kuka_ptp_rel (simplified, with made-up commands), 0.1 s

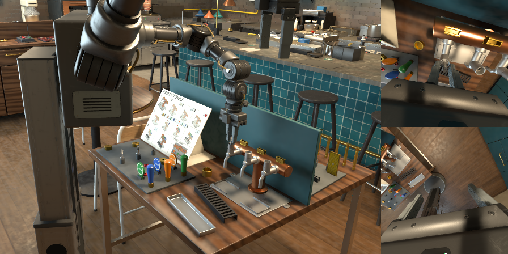R joints -21 147 45 103 -83 52 139, 436 -340 690, 0 0 -100, 0 -100 0, 110. L joints 86 33 -113 91 -64 -4 -3, 528 271 218, 0 0 -100, 47 -88 0, 22. Torso joints 936. Base. Camera 140 -1113 817, 14 92 -36, 99 -15 2

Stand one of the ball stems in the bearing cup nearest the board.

L: PTP_REL {A1 0.10, A2 0.02, A3 0.03, A4 0.09, A5 -0.09, A6 0.04, A7 0.06}
L: GRIP(23.4)
